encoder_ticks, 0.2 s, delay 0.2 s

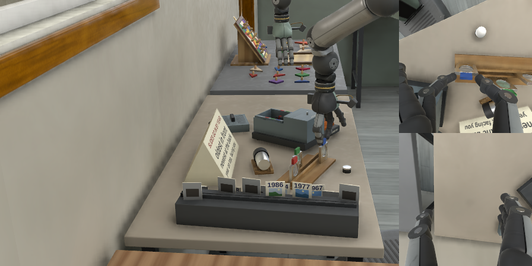R joints 112 76 -129 119 -72 -4 40, 396 -411 197, 0 0 -100, 0 100 0, 126, tips 0 -75 145, 23 74 147, 0 74 147, -23 74 147. L joints 83 46 -116 114 -62 -17 26, 407 229 88, 0 0 -100, 63 78 0, 35, tips 0 28 145, 23 -104 128, 0 -25 147, -23 -103 128. Torso joints 842. Base. Camera 880 1815 702, -6 -94 -34, -100 8 -6
3324,2915,576,3400,1233,2003,2505,126,0,-75,145,23,74,147,0,74,147,-23,74,147,2988,2576,725,3348,1337,1850,2340,35,0,28,145,23,-104,128,0,-25,147,-23,-103,128,842,0,0,2048

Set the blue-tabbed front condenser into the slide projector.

3324,2915,576,3400,1233,2003,2505,126,0,-75,145,23,74,147,0,74,147,-23,74,147,2987,2578,724,3349,1340,1848,2337,21,0,20,145,23,-104,128,0,-17,147,-23,-103,129,842,0,0,2048
